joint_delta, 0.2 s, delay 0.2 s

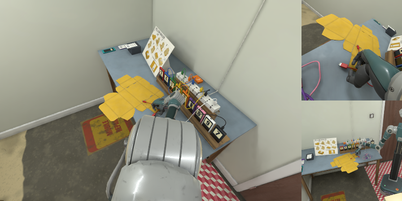R joints 2 20 102 67 31 -78 -65, 122 -640 825, 11 14 -98, 78 -62 0, 8, tips 17 31 107, 18 63 108, 7 43 74, -10 40 66, -21 39 59. Torso joints 872. Base. Head -80 49. Camera 64 -82 1590, 12 -65 -76, -98 -18 0

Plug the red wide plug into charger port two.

R512471486517481563487501t500499501i499501500m500499500r500500500l500500501 B500500500
